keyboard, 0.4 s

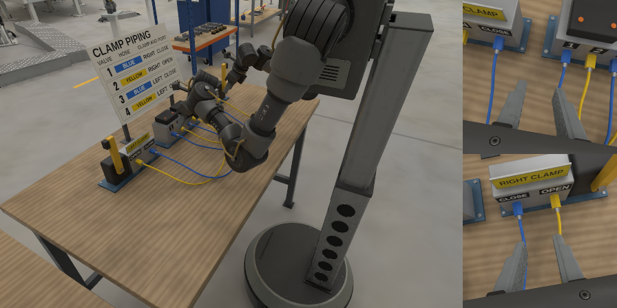R -18 573 1238, -40 87 30, 47 -9 88, 33. L -188 572 925, -47 86 17, 48 9 87, 33. Base. Camera 1572, 0 61 79, 100 0 0

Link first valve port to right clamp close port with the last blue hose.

esc
